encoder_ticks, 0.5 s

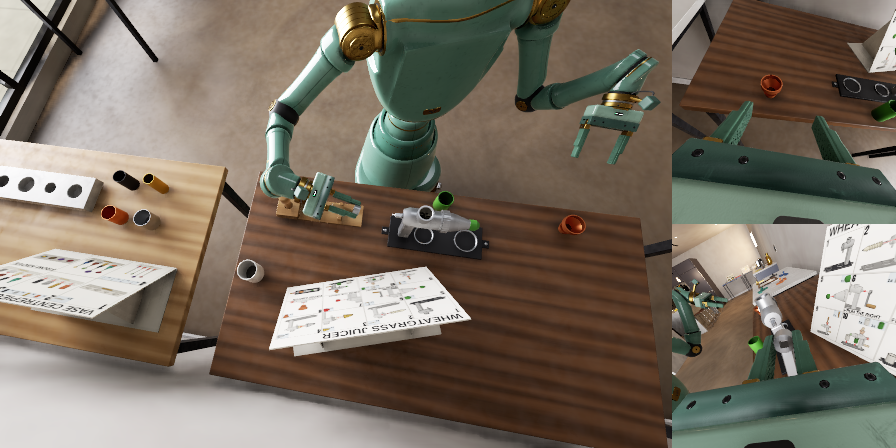R joints 13 48 16 101 -85 82 -75, 490 -335 186, 49 86 -16, 84 -51 -17, 23. L joints 24 13 29 135 99 -135 -150, 470 320 170, 74 -35 -57, -43 -90 -1, 80. Torso joints 298. Base. Camera 755 -393 949, -29 0 -96, 19 98 -5
2191,2596,2229,3194,1085,2982,1195,23,2319,2201,2378,3581,3172,517,338,80,298,0,0,2048

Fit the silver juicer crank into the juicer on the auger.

2295,2484,2087,3104,1118,3024,941,0,2319,2201,2379,3581,3173,517,338,80,298,0,0,2048
